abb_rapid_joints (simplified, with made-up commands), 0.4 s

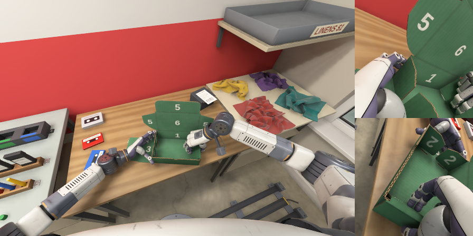R joints 39 44 -61 110 69 -65 -31, 426 -106 773, 0 -11 -99, 11 99 -11, 30, tips 15 24 124, 23 68 124, 6 69 124, -10 41 61, -22 39 57. L joints 5 41 -39 95 140 -25 -28, 454 79 780, -9 -97 -22, -99 10 -3, 96, tips 15 34 109, 21 -128 109, 4 -128 111, -13 -124 110, -28 -119 90. Torso joints 672. Base. Camera 125 -3 1380, 65 -3 -76, -5 -100 0
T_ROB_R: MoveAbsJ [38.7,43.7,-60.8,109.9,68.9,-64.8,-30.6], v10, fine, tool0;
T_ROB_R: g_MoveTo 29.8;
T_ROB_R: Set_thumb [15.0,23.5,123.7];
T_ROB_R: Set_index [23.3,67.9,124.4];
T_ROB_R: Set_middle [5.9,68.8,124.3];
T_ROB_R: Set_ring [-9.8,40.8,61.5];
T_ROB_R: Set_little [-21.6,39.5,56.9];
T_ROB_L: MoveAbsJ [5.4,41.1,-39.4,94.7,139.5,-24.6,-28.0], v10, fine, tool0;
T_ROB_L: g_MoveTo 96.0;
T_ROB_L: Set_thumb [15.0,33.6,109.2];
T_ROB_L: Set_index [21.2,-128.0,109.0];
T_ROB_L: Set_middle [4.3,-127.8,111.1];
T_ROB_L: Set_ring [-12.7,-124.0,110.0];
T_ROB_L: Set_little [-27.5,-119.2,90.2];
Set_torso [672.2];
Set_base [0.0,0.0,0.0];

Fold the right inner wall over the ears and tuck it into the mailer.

T_ROB_R: MoveAbsJ [38.6,43.5,-61.1,109.3,68.6,-65.0,-30.8], v20, fine, tool0;
T_ROB_R: g_MoveTo 9.1;
T_ROB_R: Set_thumb [16.0,36.5,121.6];
T_ROB_R: Set_index [22.8,62.0,123.5];
T_ROB_R: Set_middle [5.8,62.8,123.1];
T_ROB_R: Set_ring [-9.8,41.5,59.9];
T_ROB_R: Set_little [-21.4,40.5,54.8];
T_ROB_L: MoveAbsJ [5.8,40.9,-40.2,93.9,139.8,-25.1,-26.9], v20, fine, tool0;
T_ROB_L: Set_thumb [15.3,32.1,109.8];
T_ROB_L: Set_index [21.5,-126.0,110.1];
T_ROB_L: Set_middle [4.3,-127.6,111.1];
T_ROB_L: Set_ring [-12.6,-125.1,110.0];
T_ROB_L: Set_little [-29.3,-118.9,91.4];
Set_base [0.0,0.1,0.0];
